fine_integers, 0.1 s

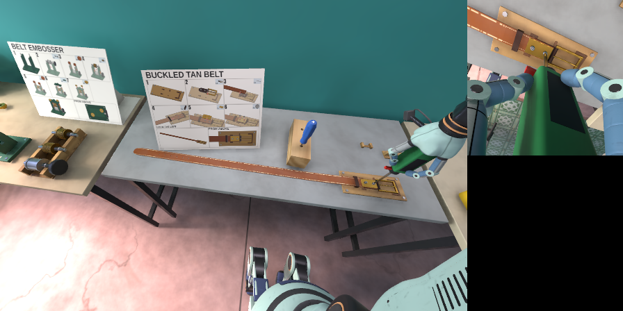R 384 -241 152, -3 -2 -100, -10 -100 2, 38, tips 0 -22 145, 25 13 146, -26 14 146. Base. Head 9 57. Camera 48 220 607, 53 8 -84, 15 -99 0
38360,-24145,15216,31153,-1508,-462,3764,0,-2203,14473,2512,1348,14586,-2625,1434,14574,0,0,0,1485,9997

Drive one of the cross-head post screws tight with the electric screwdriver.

38364,-24146,15276,31154,-1513,-435,2282,0,-83,13398,-690,-365,12685,644,-215,12688,8,-3,0,1482,9997
